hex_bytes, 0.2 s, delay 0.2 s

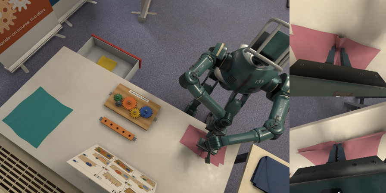R 470 1139 274, -16 96 -23, 86 2 -52, 4. L 416 1138 195, 1 100 2, -86 0 50, 18. Base. Camera 1955, 5 90 43, 100 -6 0

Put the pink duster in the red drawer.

800800800800800800F378007FF819800800800D6E800800800
